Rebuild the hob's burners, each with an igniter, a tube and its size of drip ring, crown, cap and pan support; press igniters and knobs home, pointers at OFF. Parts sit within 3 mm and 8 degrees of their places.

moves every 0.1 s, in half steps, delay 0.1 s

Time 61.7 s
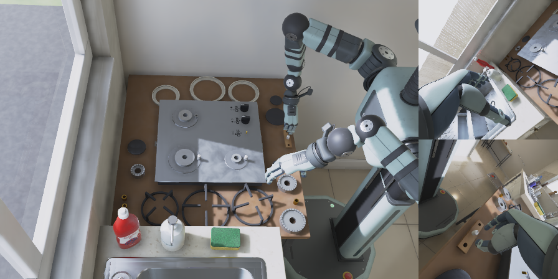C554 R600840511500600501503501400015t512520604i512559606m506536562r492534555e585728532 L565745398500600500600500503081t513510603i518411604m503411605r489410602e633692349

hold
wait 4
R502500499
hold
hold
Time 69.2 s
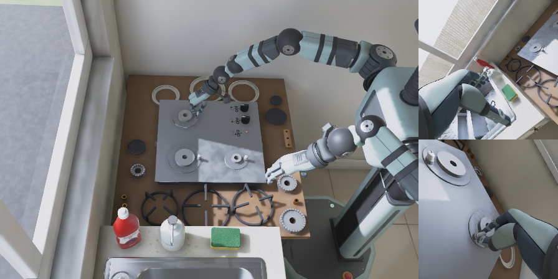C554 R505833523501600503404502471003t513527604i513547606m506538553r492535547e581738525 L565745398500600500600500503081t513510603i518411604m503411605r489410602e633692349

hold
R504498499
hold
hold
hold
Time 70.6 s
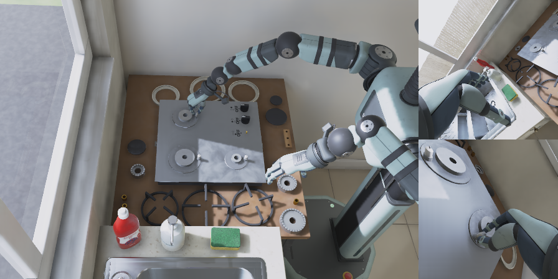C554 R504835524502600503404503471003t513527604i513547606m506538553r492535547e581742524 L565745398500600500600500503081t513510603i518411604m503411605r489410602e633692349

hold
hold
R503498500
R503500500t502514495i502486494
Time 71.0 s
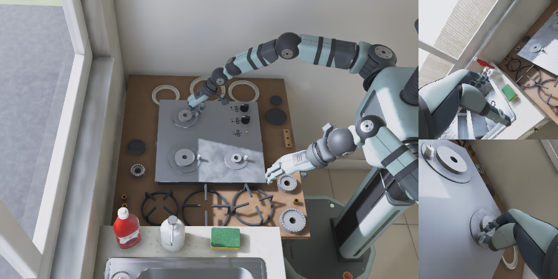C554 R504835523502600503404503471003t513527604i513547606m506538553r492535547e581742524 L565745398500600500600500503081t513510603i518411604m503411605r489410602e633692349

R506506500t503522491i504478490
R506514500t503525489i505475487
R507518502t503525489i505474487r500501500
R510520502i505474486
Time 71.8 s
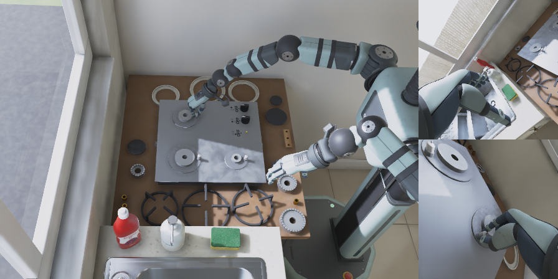C554 R504837523501600503404501471001t512529604i514547606m506538553r492536547e581745524 L566745398499600500600501503081t513510603i518411604m503411605r489410602e633692349

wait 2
Li501500500r500507501
Lm501500500r500532497
Li502500500m502500500r501553476
Lr502548460
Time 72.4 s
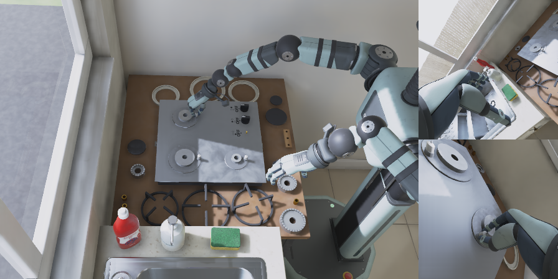C554 R504837523501600503404501471001t512529604i514547606m506538553r492536547e581745524 L566745398500600500600500503081t513510603i519411604m504411605r489429602e633692349

Lr502526457
Lr501506474
hold
Lr500500496
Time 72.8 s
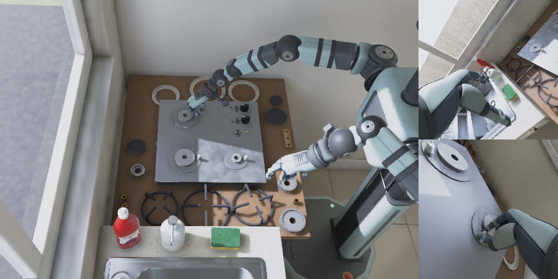C554 R504837523501600503404501471001t512529604i514547606m506538553r492536547e581745524 L566745398500600500600500503081t513511603i520411604m505411605r492466558e633692349

R510516502t502512496i502486495 L506512508500506500500t500497501i500506501m500503500r500500498
R510512502t501500500i500499500 L514534517500516500500t500493501i500510501m500507500
R510510502t500499500i500501500 L524562525500534500500t500490501i500512501m500510500
L536586533500558500500t500489500i500511500m500511500
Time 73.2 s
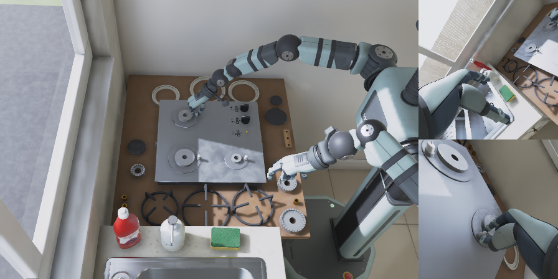C554 R504837523501600503404502471003t512528604i513549606m506538553r492536547e581745524 L567750400499600500600501495077t513506604i520419605m505415605r492466555e633694348

R507504502t500499500i500499499 L542596537500576500500t500489500i500511500m500511500
R508498501500500500500t500499500i500499499 L545598538502586499500t500489500i500511500m500511500
R507486502t500495500i500502499 L544596536502588499500t500489500i500511500m500512500
R505474503t500492500i500506498m500499504r500499504 L544598539500590500500t500488500i500510500m500512500
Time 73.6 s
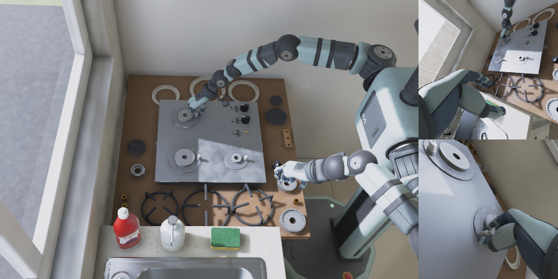C554 R505838523502600503404503471006t512527604i513553606m506538553r492536547e581744524 L575771407500600500582500442050t513493605i520432606m505428605r492466555e632708338

R503462503t500494500i500506498r500498505 L545602541501586502500t500489500i500505500m500510500
R501458502t501497501i500506499m500498505r500498506 L548610544501578502500t500497500i500504500m500505500e448548507
R502468499i500502501m499500505r500499504 L548614544500556500500t500497500m500503500e436544518
R503484500i500499501m499500505r500499503 L546616545500528500500t500497499i500504499m500502499
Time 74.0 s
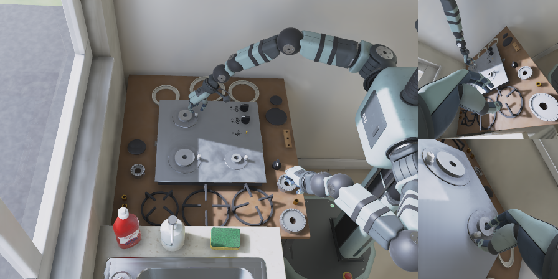C554 R505831524502600503404502471014t512521604i513559604m506536558r492534553e581738525 L585794417500600500535500406031t513483605i520440606m505439605r492466555e625720336

R503496500 L548614544t501484496i499509498m500508497r500500498
L549614542t500499500i500499500m500501500r500500501
Rr500500501 L548612541t500493499i500502500m500503500r500500499
L545608541t499507502i501495501m500496502r500500501
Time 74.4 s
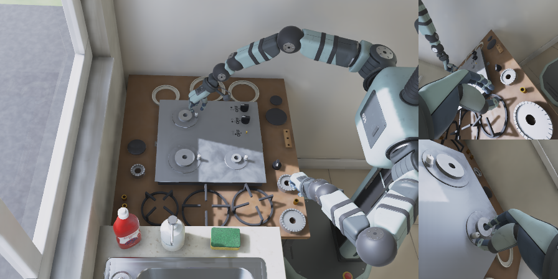C554 R505830524502600503404503471014t513521605i513558605m505536562r492534555e581736525 L594819426500600500528500404019t513476603i519444605m505443604r492466555e611731342

L538594533e468588533
L529574522
L518548511m500499500
L507526505
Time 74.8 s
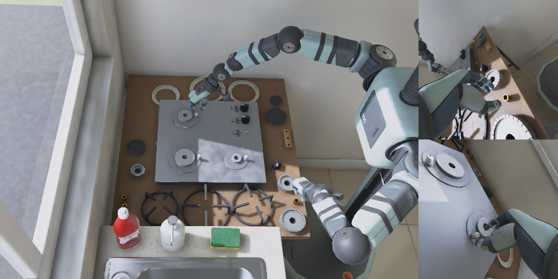C554 R505830524502600503404503471014t513521605i513558605m505536562r492534555e581736525 L601837432500600500529500404027t512481605i520441605m505440605r492466555e603748349

L503512500
L502506499
hold
hold
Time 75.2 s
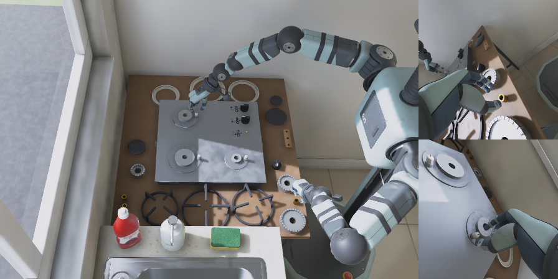C554 R505830524502600503404503471014t513521605i513558605m505536562r492534555e581736525 L601840432500600500529500404028t512481605i520441605m505440605r492466555e603751350

hold
hold
hold
L503498500
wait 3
L500508500
L497520503
L497530503
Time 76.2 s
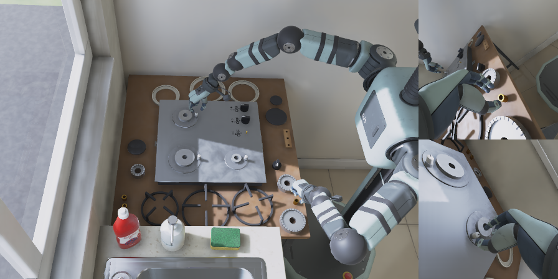C554 R505830524502600503404503471014t513521605i513558605m505536562r492534555e581736525 L601841433500600500529500404028t512481605i520441605m505440605r492466555e603752350

L498536501
L502534499
L502526499501500502500
L503514500
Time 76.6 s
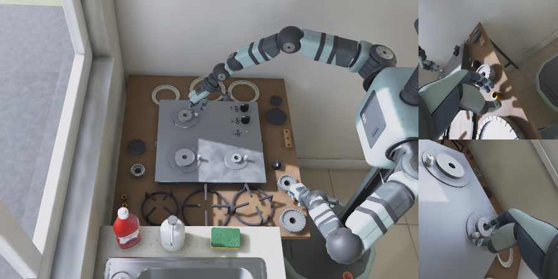C554 R505830524502600503404503471014t513521605i513558605m505536562r492534555e581736525 L600848433500600500529500404028t512481605i520441605m505440605r492466555e602756352

hold
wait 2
Lt500495500i500504500m500504500
Lt500494500i500505500m500505500
Li500505500m500505500
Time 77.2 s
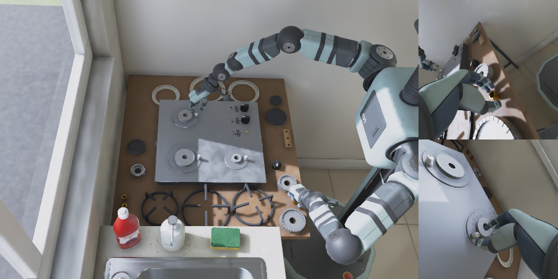C554 R505830524502600503404503471014t513521605i513558605m505536562r492534555e581736525 L600849433500600500529500404027t512481605i520441605m505441605r492466555e602758352

Lt500495500i500505500m500505500
Lt500495500i500505500m500505500
Lt501495498i499503499m500502499
Lt501488496i499506498m500506497r500500498
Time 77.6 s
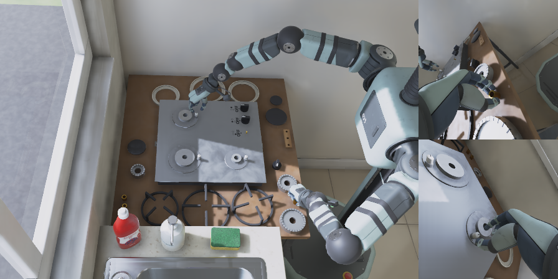C554 R505830524502600503404503471014t513521605i513558605m505536562r492534555e581736525 L600849433500600500529500404014t512474605i520448605m505447605r492466555e602758352

L502500499t502481493i498508497m500508496
Li499509497m500509496r500500497
hold
Lr500500498
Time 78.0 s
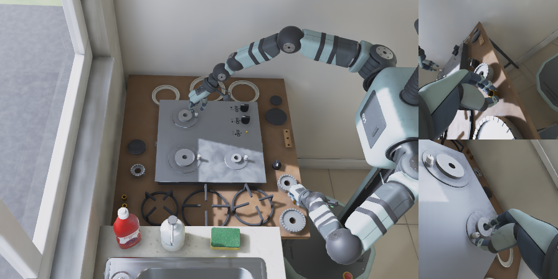C554 R505830524502600503404503471014t513521605i513558605m505536562r492534555e581736525 L600850433500600500529500404010t513471604i520449605m506448604r492466553e602758352

Lr500500498
Lr500500498
L501492502
L501482502r500500498
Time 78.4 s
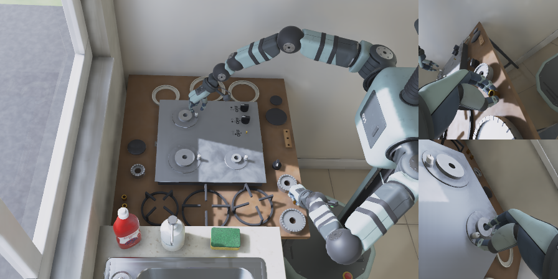C554 R505830524502600503404503471014t513521605i513558605m505536562r492534555e581736525 L600850433500600500529500404010t513471604i520449605m506448604r492466551e602758352

L500464500
L502444499e502462487
L491424508500494500500r500499498e496448493
L470408523500482500500e482436510
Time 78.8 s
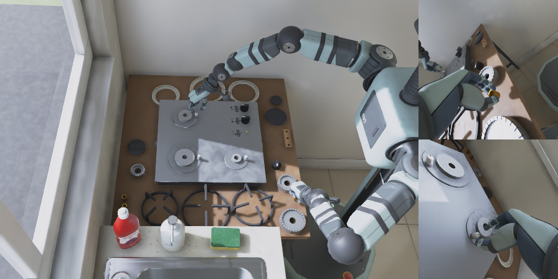C554 R505830524502600503404503471014t513521605i513558605m505536562r492534555e581736525 L600842433500600500529500404010t513471604i520449605m506448604r492466549e602753351

L441420542497470500500e461442541
L414458560497462500500e443462572
L395484574500456500500r500499499
L389496579500452500500
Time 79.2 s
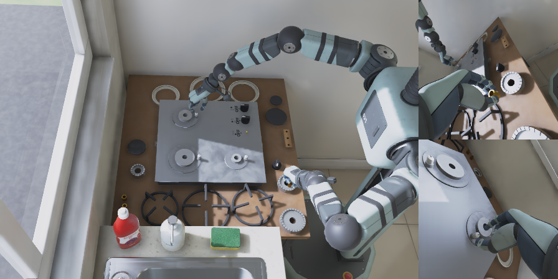C554 R505830524502600503404503471014t513521605i513558605m505536562r492534555e581736525 L588827441500600499547500412010t513471604i520449605m506448604r492465548e595742358

L387496577500450500500
L393496575500450500500e464508606
L396498572500456503500e473518601
L399500570500462503500
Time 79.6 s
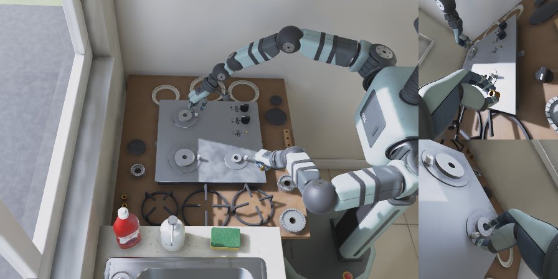C554 R505830524502600503404503471014t513521605i513558605m505536562r492534555e581736525 L564827457501600499575499434010t513471604i520449605m506448604r492464547e585740381

L414504560500470500500
L437508543500482500500
L463512524501492502500
L485512507
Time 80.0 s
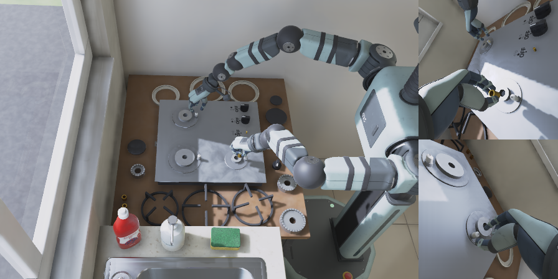C554 R505830524502600503404503471014t513521605i513558605m505536562r492534555e581736525 L545828470501600499587499451010t513471604i520449605m506448604r492464547e582744400

L499510498
hold
L503502497
hold
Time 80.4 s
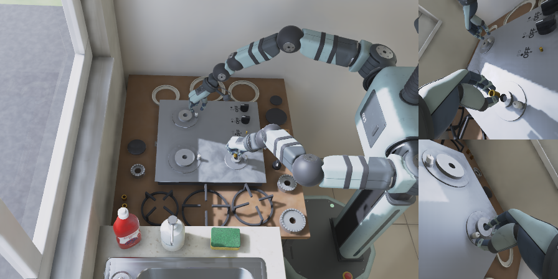C554 R505830524502600503404503471014t513521605i513558605m505536562r492534555e581735525 L543830471500600500588500452010t513471604i520449605m506448604r492464547e583746402

hold
hold
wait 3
L503498497
hold
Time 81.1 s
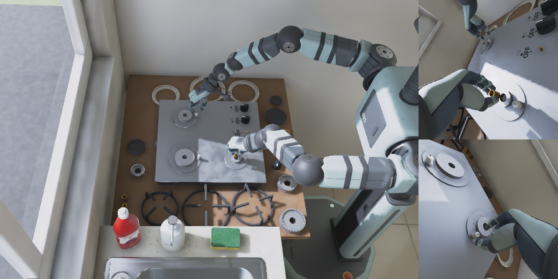C554 R505830524502600503404503471014t513521605i513558605m505536562r492534555e581736525 L543830471500600500588500452010t513471604i520449605m506448604r492464547e583746402

hold
L505500496505498488500
L506504495509498474500
L506508495511500472500
L505510496509500479500
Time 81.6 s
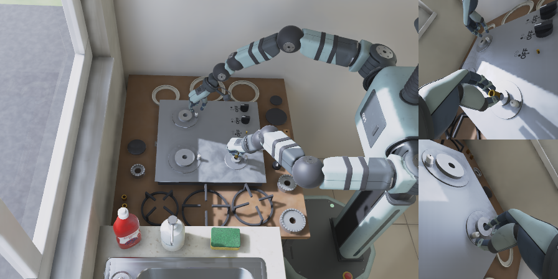C554 R505830524502600503404503471014t513521605i513558605m505536562r492534555e581736525 L544831471512599504588491453010t513471604i520449605m506448604r492464547e583746401

L503506497505500488500
L504502499
hold
hold
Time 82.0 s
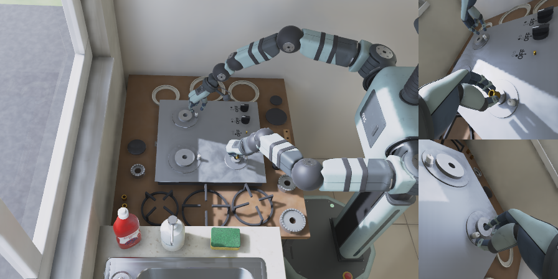C554 R505830524502600503404503471014t513521605i513558605m505536562r492534555e581736525 L544832471520598507587486452010t513471604i520449605m506448604r492464547e583748400

hold
L502502499499500498500
L500506500496500498500
L500506500
L502502499
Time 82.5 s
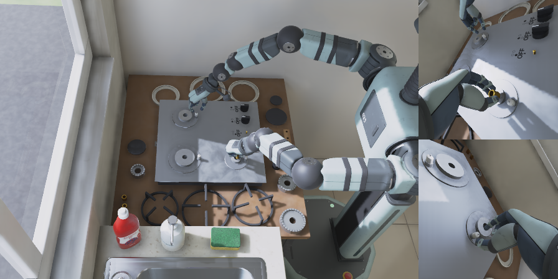C554 R505830524502600503404503471014t513521605i513558605m505536562r492534555e581736525 L544833471520598506587485452010t513471604i520449605m506448604r492464547e583748402

L500502497
L499502496
L500502497501500504500
L502500499499500508500
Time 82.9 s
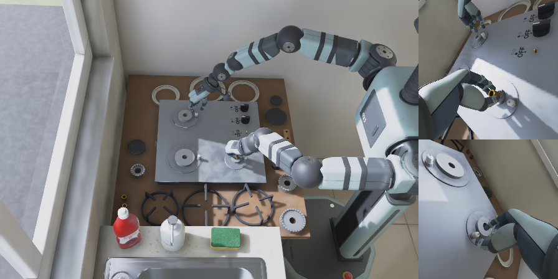C554 R505830524502600503404503471014t513521605i513558605m505536562r492534555e581736525 L544834471520598505587484452010t513471604i520449605m506448604r492464547e583749402

L504502499499500514500e500510497
L510502499498500520500
L512502498500500521500
L512502498501500520500
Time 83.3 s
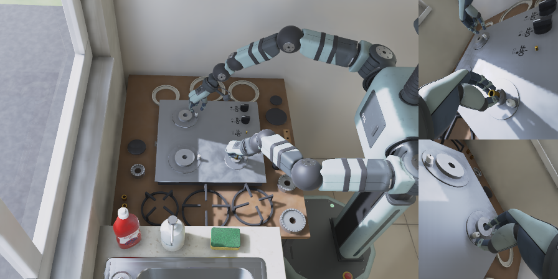C554 R505830524502600503404503471014t513521605i513558605m505536562r492534555e581736525 L544835471511599504588493453010t513471604i520449605m506448604r492464547e583750401

L509502498499500511500
hold
hold
hold
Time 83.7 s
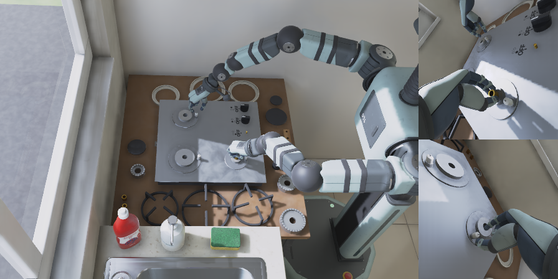C554 R505830524502600503404503471014t513521605i513558605m505536562r492534555e581736525 L545836471501600504588501453010t513471604i520449605m506448605r492464547e583750400

R503484497 L503500497t500492498i499504499m499504499
R507472496 Lt501500500i500501500m500501500
R523462491 L503500497t500501500i500499500m500499500
R544454484
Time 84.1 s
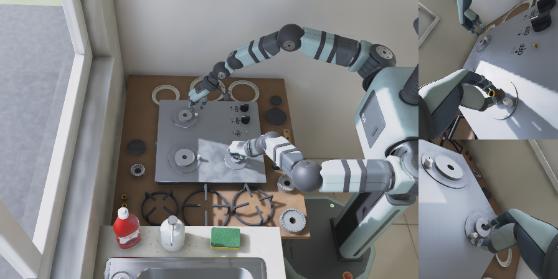C554 R505827524502600503404503471014t513521605i513558605m505536562r492534555e582733525 L545836471502600504588500453011t512472604i520449605m505448605r492464547e583750400

R569440473498504501500 L504496499t500501500i500499500m500499500
R591430465498506501500 L503492497i500499500m500499500
R604424462498506501500 L503482497501500502500t500505500i500495500m500495500
R607426462498506501500 L503470497t500506500i500495500m500494500r500501504
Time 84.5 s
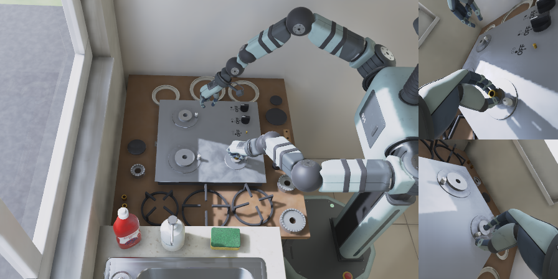C554 R518816519501600501404501474014t513521605i513558605m505536562r492534555e587713524 L545836471502600504588500453014t513473604i521447605m506446605r492464547e583750400

R602430463500506500500 L502464499m500495500r500502506
R594436465500506500500 L500466500i499498500m500499500r500502507
R573450472 L502478499
R550466481499502498500 Lt500501500r500500503
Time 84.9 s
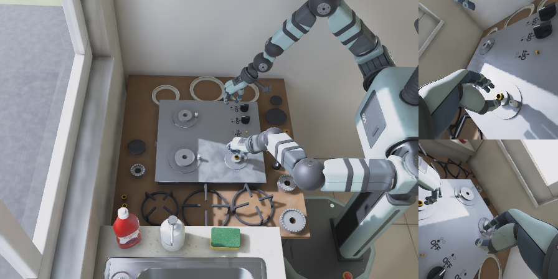C554 R539801511499600501402499478014t513521605i513558605m505536562r492534555e599692521 L545829471501600504588501453025t512479604i521442605m506441605r492466552e583746399

R526482491
hold
Lr500500501
hold
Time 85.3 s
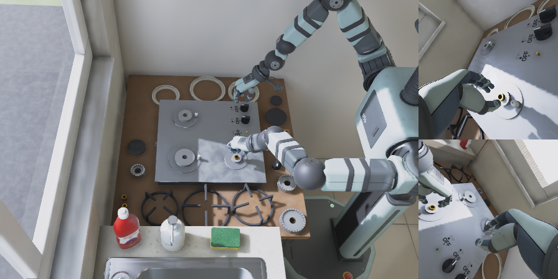C554 R546796509500600500402500479014t513521605i513558605m505536562r492534555e604687520 L545828471501600504588501453025t512480604i520442605m506442605r492466555e583745399

L502498499
R503498497
R502498496
hold
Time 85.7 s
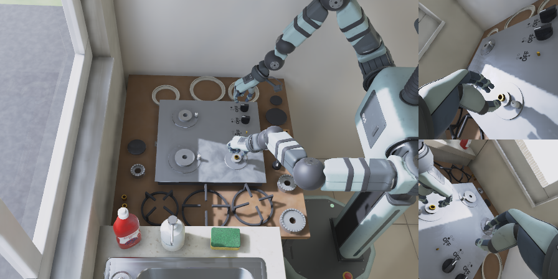C554 R546796509500600500402500479014t513521605i513558605m505536562r492534555e604687520 L545828471501600504588501453025t512480604i520442605m506442605r492466556e583745399

R502498496
hold
hold
hold
B499497496
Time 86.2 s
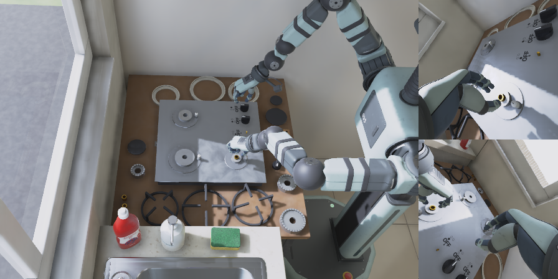C554 R546796509500600500402500479014t513521605i513558605m505536562r492534555e604687520 L545828471501600504588501453025t512480604i520442605m506442605r492466556e583745399

B497489484
B493477467
B489466451
B486457439
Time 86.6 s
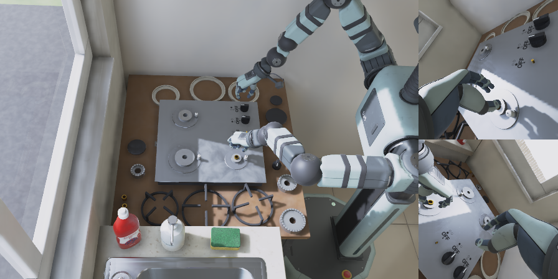C554 R549796517500600501401500484014t513521605i513558605m505536562r492534555e608687527 L546828480502600505586501449025t512480604i520442605m506442605r492466556e581745408

B484453434
B484453434
B486458439
B489466449
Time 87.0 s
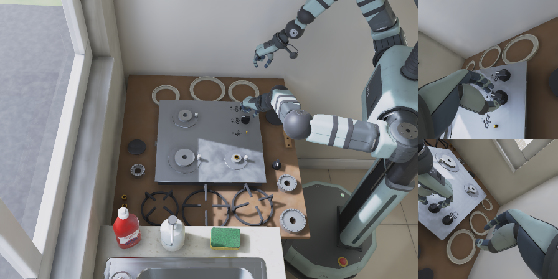C554 R571797562500600500400500503014t513521605i513558605m505536562r492534555e630687558 L561828525502600504574501433025t512480604i520442605m506442605r492466556e581745445

B492476464
B496487481
hold
hold
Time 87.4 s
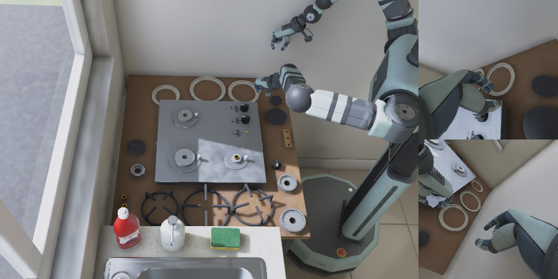C554 R588796583500600500401500514014t513521605i513558605m505536562r492534555e645687572 L574828548502600503566501425025t512480604i520442605m506442605r492466556e584745466

hold
hold
hold
hold
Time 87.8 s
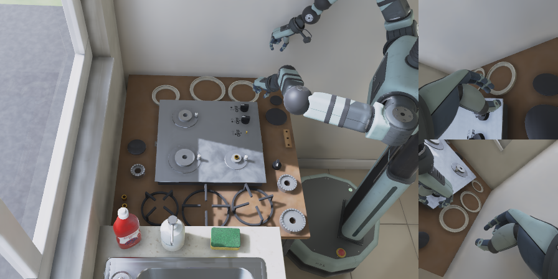C554 R586796582500600500401500514014t513521605i513558605m505536562r492534555e645687573 L572828547503600504567501425025t512480604i520442605m506442605r492466556e583745466

hold
hold
hold
L502498493t500501500i500499500m500499500
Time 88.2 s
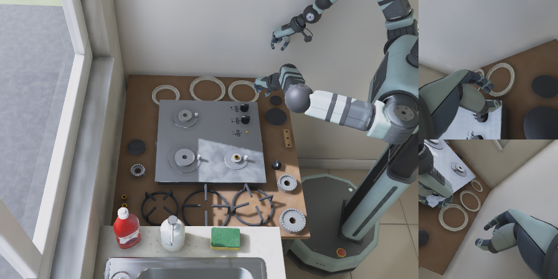C554 R587796583500600500401500514014t513521605i513558605m505536562r492534555e645687573 L573828548503600504566501425025t512480604i520442605m506442605r492466556e584745467

L506500474500498500500
L511504448500494500500
L515508416498486501500i500499500
L517510394498480501500
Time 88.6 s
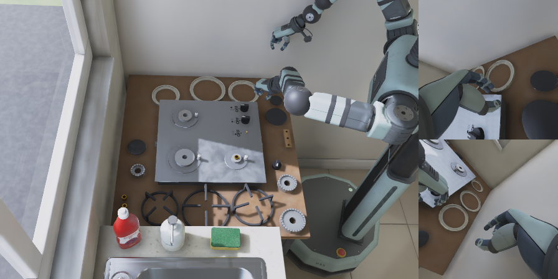C554 R587796583500600500401500514014t513521605i513558605m505536562r492534555e645687573 L574829543503600503568501427027t512480604i520441605m506441605r492466556e582745463

L520512378498474501500e485508421
L522514374498470501500
L523514376497468500500
L521514377497466500500
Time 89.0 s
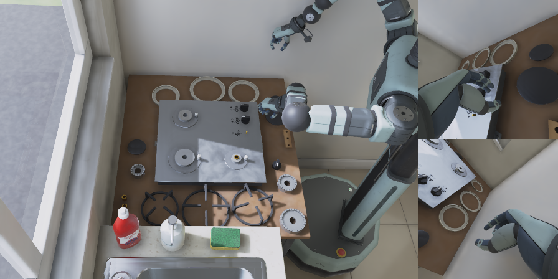C554 R587796582500600500401500514014t513521605i513558605m505536562r492534555e645687573 L578832518501600503580501440027t512480604i520440605m506441605r492466556e580745447

L523516376496466501500e501516436
L523514376496470501500e507516434
L521514380497474500500e513512426
L519516389498478501500
